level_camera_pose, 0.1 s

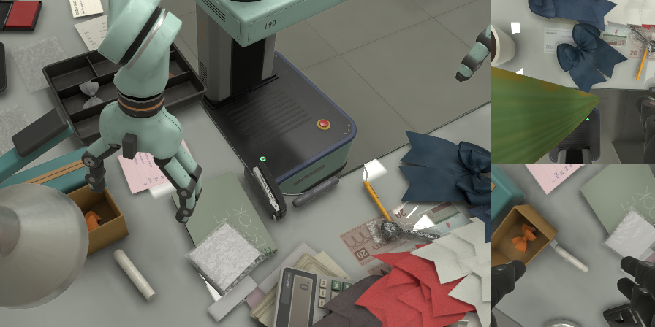R -130 668 425, -9 98 -16, 97 5 -24, 121, tips 0 -73 177, 15 71 178, -15 71 178. L 473 573 681, 0 100 0, -81 0 -59, 152, tips 0 92 177, 15 -91 178, -15 -91 178. Camera 838, 4 81 59, 100 -5 0
R467667356491598484597505476121t500500500i500500500m500500500 L618643420500600500419500441152t500500500i500500500m500500500

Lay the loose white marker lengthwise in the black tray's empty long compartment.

R468670352488598482592504460123i500501500m500501500
